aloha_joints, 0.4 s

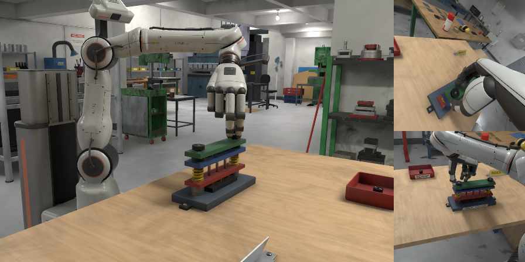R joints -30 -3 93 -77 115 57, 510 99 1024, 1 -2 -100, 40 -91 3, 48, tips 21 31 176, 33 100 178, 8 102 178, -14 57 94, -31 55 85. Torso joints 296. Base. Camera 905 -801 1202, -49 85 -19, 86 50 1
[-0.528, -0.049, 1.616, -1.337, 2.015, 0.986, 0.35, 0.021, 0.031, 0.176, 0.033, 0.100, 0.178, 0.008, 0.102, 0.178, -0.014, 0.057, 0.094, -0.031, 0.055, 0.085, 0.296, 0.000, 0.000, 0.000]

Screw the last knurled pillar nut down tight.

[-0.497, -0.118, 1.535, -1.292, 1.958, 0.727, 0.36, 0.022, 0.031, 0.176, 0.033, 0.100, 0.178, 0.009, 0.102, 0.178, -0.014, 0.057, 0.094, -0.030, 0.055, 0.085, 0.296, 0.000, 0.000, -0.001]
